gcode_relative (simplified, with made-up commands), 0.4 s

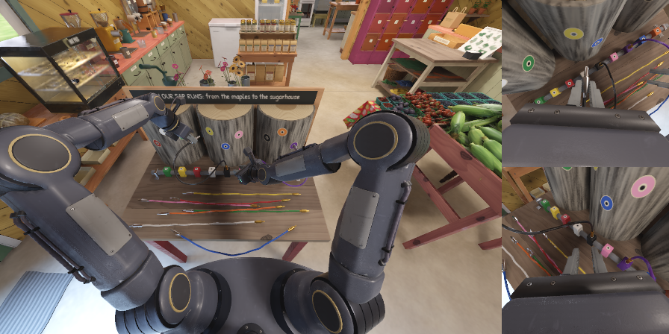R 510 54 206, 58 54 -61, 71 -71 5, 23. L 597 250 302, 36 -27 -89, -59 -81 0, 14. Base. Head 0 50. Camera 50 1 773, 64 0 -77, 0 -100 0

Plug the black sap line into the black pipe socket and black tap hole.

T1 G91 G1 X-77.7 Y-29.1 Z-1.8 A-9.9 B6.0 C3.6 S23.2
T2 G91 G1 X16.5 Y-90.0 Z0.6 A-0.4 B-0.5 C-1.4 S0.0
